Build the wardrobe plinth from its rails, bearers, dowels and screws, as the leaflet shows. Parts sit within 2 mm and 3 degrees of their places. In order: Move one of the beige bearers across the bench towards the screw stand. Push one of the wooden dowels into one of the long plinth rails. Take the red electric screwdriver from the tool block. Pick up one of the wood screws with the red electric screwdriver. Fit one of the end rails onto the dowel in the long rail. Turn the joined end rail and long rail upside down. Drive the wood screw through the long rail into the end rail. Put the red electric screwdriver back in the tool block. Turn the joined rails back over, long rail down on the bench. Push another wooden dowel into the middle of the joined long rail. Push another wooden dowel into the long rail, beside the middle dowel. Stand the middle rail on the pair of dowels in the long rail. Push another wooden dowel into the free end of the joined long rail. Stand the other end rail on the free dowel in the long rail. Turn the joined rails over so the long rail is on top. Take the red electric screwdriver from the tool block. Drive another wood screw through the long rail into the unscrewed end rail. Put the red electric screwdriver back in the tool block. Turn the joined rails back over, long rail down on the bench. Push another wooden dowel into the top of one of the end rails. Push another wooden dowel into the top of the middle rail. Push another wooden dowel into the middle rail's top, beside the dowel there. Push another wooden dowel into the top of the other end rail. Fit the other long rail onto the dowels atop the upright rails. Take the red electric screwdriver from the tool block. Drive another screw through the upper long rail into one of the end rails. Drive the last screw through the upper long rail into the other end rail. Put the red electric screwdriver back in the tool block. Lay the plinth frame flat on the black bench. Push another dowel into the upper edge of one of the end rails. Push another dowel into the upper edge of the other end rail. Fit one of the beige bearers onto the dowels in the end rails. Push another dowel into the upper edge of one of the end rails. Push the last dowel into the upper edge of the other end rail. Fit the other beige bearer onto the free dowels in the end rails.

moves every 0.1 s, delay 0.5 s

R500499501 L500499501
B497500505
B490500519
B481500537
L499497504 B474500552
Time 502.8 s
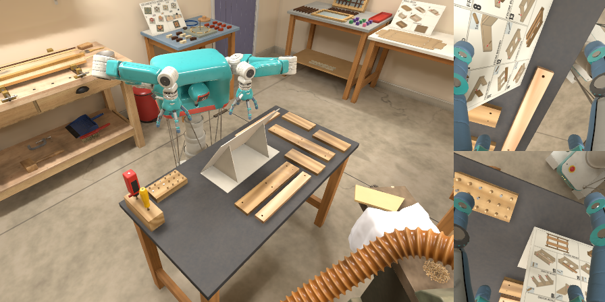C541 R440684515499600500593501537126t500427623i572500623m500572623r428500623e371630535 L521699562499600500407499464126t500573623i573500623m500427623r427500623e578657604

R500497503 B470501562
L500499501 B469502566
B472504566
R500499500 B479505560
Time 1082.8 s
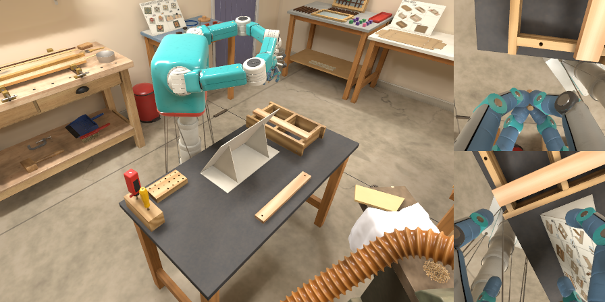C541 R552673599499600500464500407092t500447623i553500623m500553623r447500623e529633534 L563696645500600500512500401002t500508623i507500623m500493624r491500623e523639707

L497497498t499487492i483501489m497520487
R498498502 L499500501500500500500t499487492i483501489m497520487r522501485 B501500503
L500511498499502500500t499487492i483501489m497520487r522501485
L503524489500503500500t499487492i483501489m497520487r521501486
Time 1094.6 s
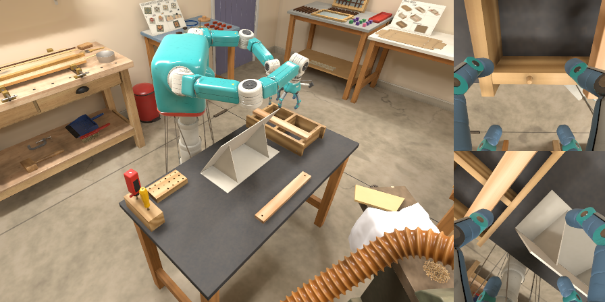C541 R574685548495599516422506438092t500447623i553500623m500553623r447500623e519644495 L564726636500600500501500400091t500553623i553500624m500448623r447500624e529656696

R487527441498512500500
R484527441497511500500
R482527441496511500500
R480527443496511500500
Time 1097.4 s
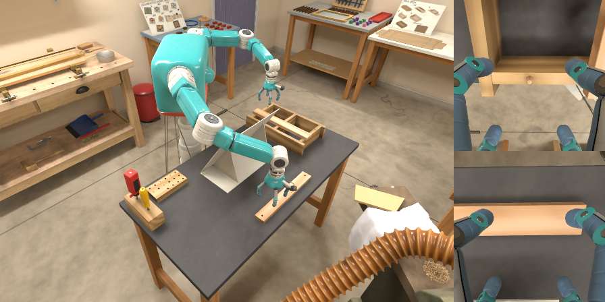C541 R548734452500600500400500500092t500447623i553500623m500553623r447500623e481657463 L564726636500600500501500400092t500553623i553500624m500447623r447500624e529656696

R499513500
hold
hold
hold
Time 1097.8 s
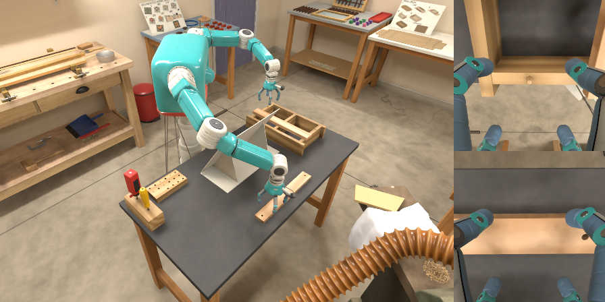C541 R549748452499600500400499499092t500447623i553500623m500553623r447500623e485665466 L564726636500600500501500400092t500553623i553500624m500447623r447500624e529656696

hold
R500499500t500504500i495500500m500496500r505500500
Ri494500500m500495500
R499500501t500504500i494500500m500495500r505500500
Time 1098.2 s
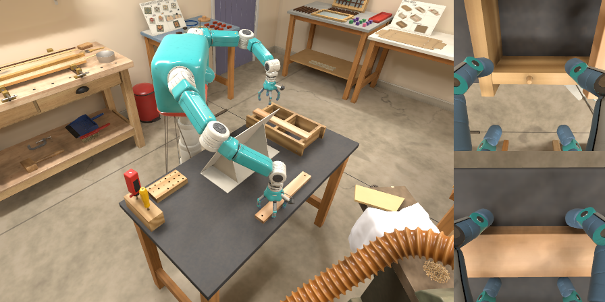C541 R549755452500600500400500499092t500447623i553500623m500553623r447500623e486669468 L564726636500600500501500400092t500553623i553500624m500447623r447500624e529656696

R499500500i494500500m500495500r505500500
R499500500t500502500i495500500m500495500r505500500
Rt500502500i495500500m500495500r505500500
R499500500t500503500i495500500m500495500r505500500
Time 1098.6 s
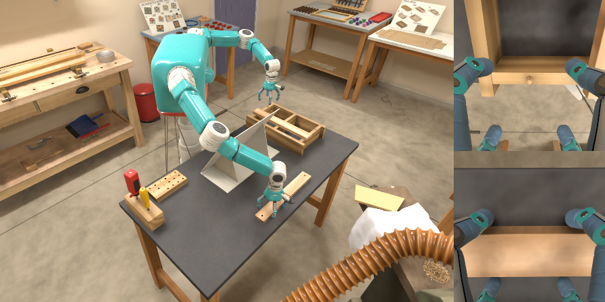C541 R549755452500600500400500499091t500448623i552500623m500552623r448500623e486669468 L564726636500600500501500400092t500553623i553500624m500447623r447500624e529656696

Rt500504500i500500501m500495500r505500500
R499500500t500504500i501500500m500499500r500500501
Rt500505500r499500500
R500501500t500506499i490500499m500490499r510500499
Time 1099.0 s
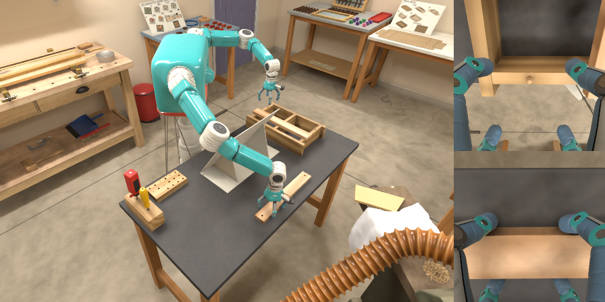C541 R549755452500600500400500499079t500452623i544500623m500545623r455500623e487670468 L564726636500600500501500400092t500553623i553500624m500447623r447500624e529656696

Rt500521495i468500491m500468491r533500490
Rt500534487i452500478m500452476r549500476
Rt500538483i449500471m500449469r551500469
Ri450500472m500450470r550500470
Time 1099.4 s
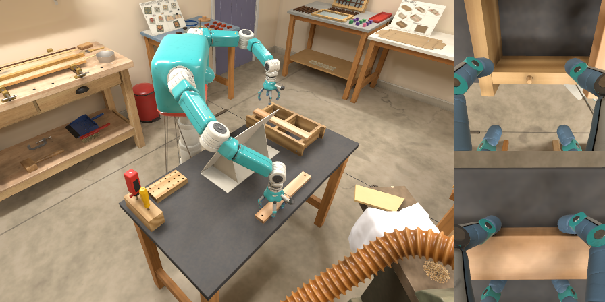C541 R549756452500600500400500499073t500456623i545500623m500543623r457500623e487670468 L564726636500600500501500400092t500553623i553500624m500447623r447500624e529656696

Rt500536484
R499497500m500451471r549500471 L500496500
R499488500 L500486500
R499477500 L499474500
R499470500 L498470500
R499471501501500499500 L498473500
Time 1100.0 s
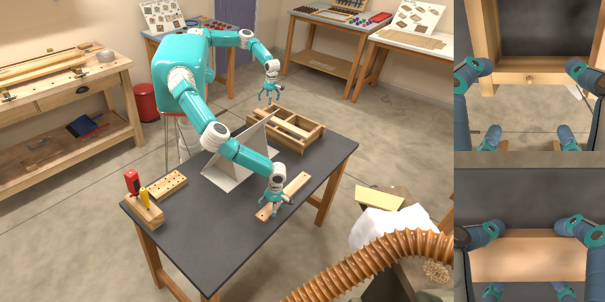C541 R549756452500600500400500499065t500460622i540500623m500539623r460500623e487670468 L564726636500600500501500400092t500553623i553500624m500447623r447500624e529656696

R499482500 L499483500
R500493500 L499493500
hold
hold
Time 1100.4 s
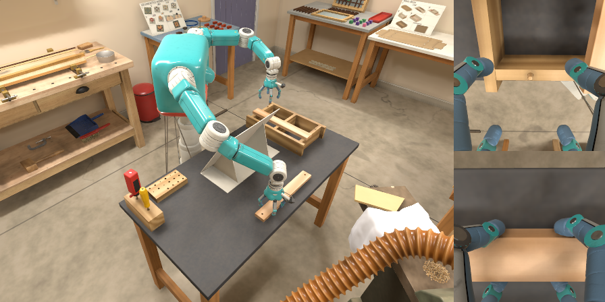C541 R549751452499600499400499499065t500460622i540500623m500539622r460500623e485665466 L564719636500600500500500400092t500553623i553500624m500447623r447500624e529651697

R499497499 L499499499 B500501499
B500501491
B500501477
R498498499 B500501460
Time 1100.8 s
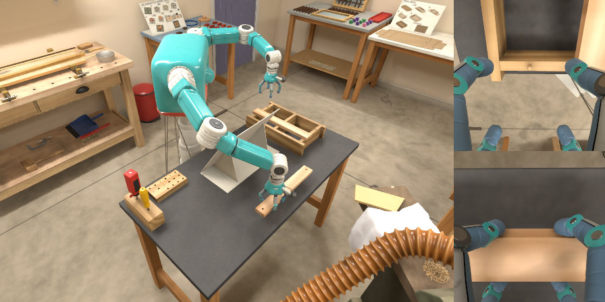C541 R549745452500600500400500499065t500460622i540500623m500539622r460500623e484663465 L564713636500600500501500400092t500553623i553500624m500447623r447500624e529649697

R497498499 L498498499 B499500448
R498499499 B499498440
R499499500501500499500 L500499499 B500496434
B500494432
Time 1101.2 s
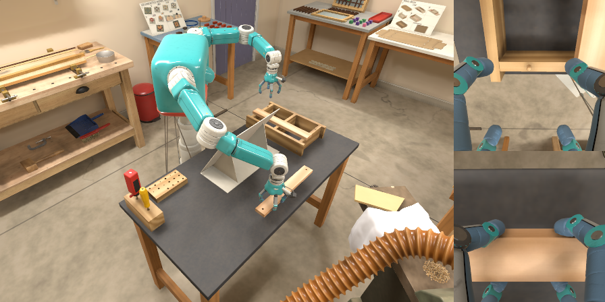C541 R547745451499600500400499501065t500460622i540500623m500539622r460500623e480663464 L565713634500600500499500400092t500553623i553500624m500447623r447500624e531649695

B500492436
Ri451501472m499451471r549501471 B500489446
Ri451501472m499451471r549501471 B500487457
R501498500i451501472m499451471r549501471 L500499501 B500485472
